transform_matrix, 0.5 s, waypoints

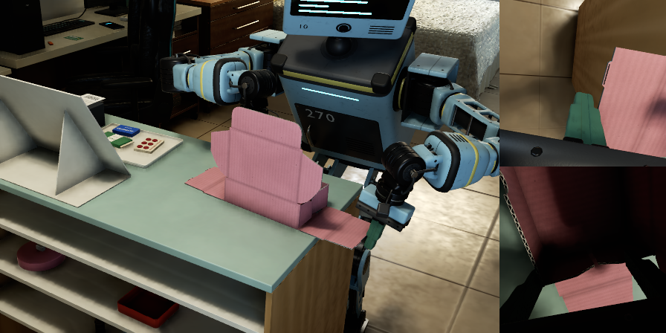R 515 -70 63, 15 -1 -99, 98 -9 15, 99. L 562 281 -10, 5 -20 -98, -11 -98 19, 0. Base. Camera 1686 597 726, -78 -44 -44, -50 86 3
right matrix: 0.094 0.985 0.147 0.515 0.996 -0.093 -0.013 -0.070 0.001 0.147 -0.989 0.063; gripper: 0.099
left matrix: 0.993 -0.105 0.053 0.562 -0.093 -0.976 -0.198 0.281 0.073 0.191 -0.979 -0.010; gripper: 0.000
base: 0.000 0.000 0.000

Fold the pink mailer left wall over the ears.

right matrix: 0.095 0.987 0.127 0.514 0.995 -0.094 -0.013 -0.071 -0.001 0.127 -0.992 0.059; gripper: 0.097
left matrix: 0.994 -0.097 0.054 0.561 -0.084 -0.975 -0.204 0.268 0.073 0.198 -0.977 0.021
